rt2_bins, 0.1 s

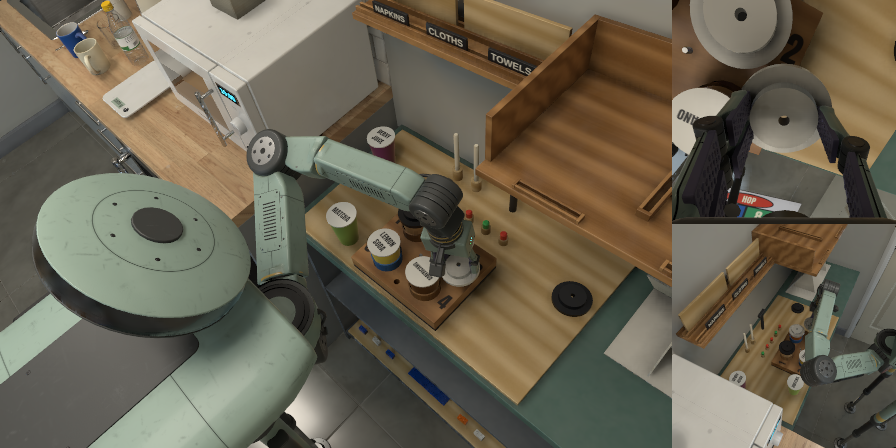R 571 -93 165, 16 -2 -99, 41 -91 9, 53. Base. Camera 153 -484 1128, 27 55 -79, 72 -66 -21

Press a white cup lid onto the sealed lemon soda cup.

0 123 145 134 128 132 129 163 128 128 128
